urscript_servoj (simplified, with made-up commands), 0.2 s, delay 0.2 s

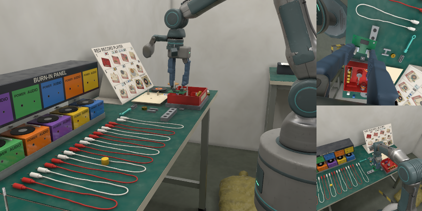R joints 13 13 104 1 60 85, 514 -106 144, 4 0 -100, 99 -14 4, 38. Torso joints 18. Base. Camera 272 995 382, 26 -92 -29, -96 -27 -1
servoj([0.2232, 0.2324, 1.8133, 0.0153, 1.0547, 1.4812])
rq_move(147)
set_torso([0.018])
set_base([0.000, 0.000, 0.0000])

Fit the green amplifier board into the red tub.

servoj([0.4333, 0.2729, 1.7561, 0.0147, 1.0726, 1.2492])
rq_move(254)
